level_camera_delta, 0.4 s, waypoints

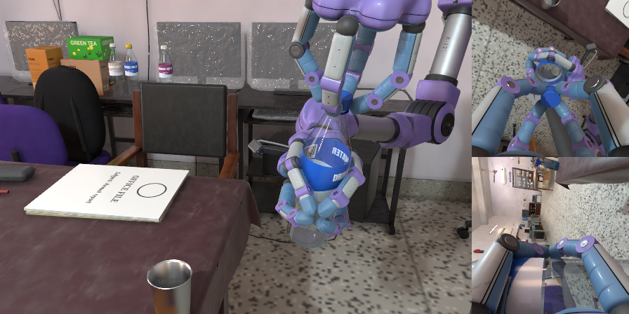R 110 304 493, -19 21 -96, 62 78 4, 11, tips 0 -13 169, 11 -3 169, 0 17 169, -15 -3 168. L 136 138 518, -8 97 25, -87 -19 46, 28, tips 0 25 177, 24 0 177, -1 -22 177, -23 0 177. Camera 1307, 0 39 92, 100 1 0

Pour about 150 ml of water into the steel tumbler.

R500500500501500500489t500514491i491494495m506497499r505493498 L500500500500500500483t500478487i467500478m501533477r532500479
